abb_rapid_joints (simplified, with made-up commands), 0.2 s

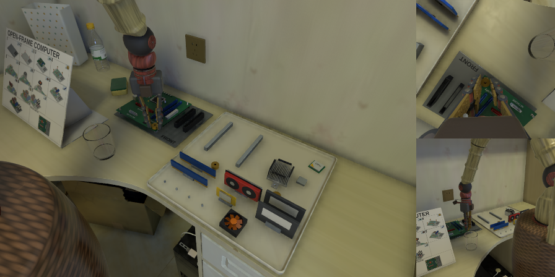R joints 4 32 39 83 1 26 155, 592 -35 833, -1 0 -100, -36 93 1, 22. Torso joints 313. Base. Camera -2 -407 1379, 70 21 -68, 29 -96 0
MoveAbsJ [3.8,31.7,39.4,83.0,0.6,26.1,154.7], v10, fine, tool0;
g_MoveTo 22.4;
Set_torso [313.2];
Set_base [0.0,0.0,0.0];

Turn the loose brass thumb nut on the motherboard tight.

MoveAbsJ [3.8,31.7,39.5,83.1,0.2,26.0,167.8], v10, fine, tool0;
g_MoveTo 37.4;
Set_base [0.1,0.0,0.0];
